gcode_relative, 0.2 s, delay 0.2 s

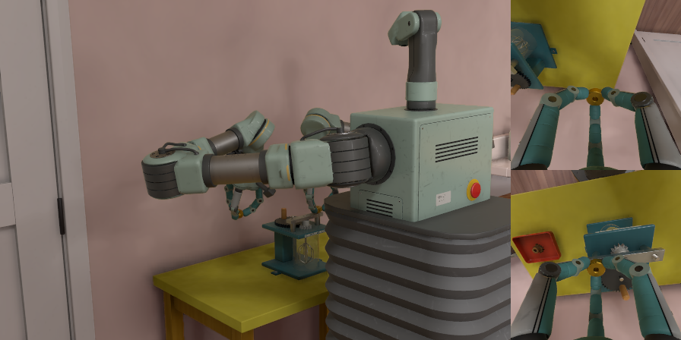R 473 -129 181, 0 0 -100, 63 78 0, 22, tips 0 -19 146, 17 10 146, -17 10 146. L 456 170 228, 39 -5 -92, -50 83 -25, 22, tips 0 18 146, 16 -11 146, -15 -11 146. Base. Camera -829 1146 661, 76 -62 -20, -63 -77 -3

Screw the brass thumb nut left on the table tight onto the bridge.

T1 G91 G1 X-0.7 Y0.0 Z0.1 A0.0 B0.0 C21.0 S29.0
T1 M100 (thumb) 0.0 -3.0 0.2
T1 M100 (index) 2.1 2.3 0.4
T1 M100 (middle) -2.5 1.5 0.2
T2 G91 G1 X0.0 Y0.0 Z0.0 A0.0 B0.0 C0.0 S6.9
T2 M100 (index) 0.7 1.3 0.1
T2 M100 (middle) 1.1 -0.4 0.0
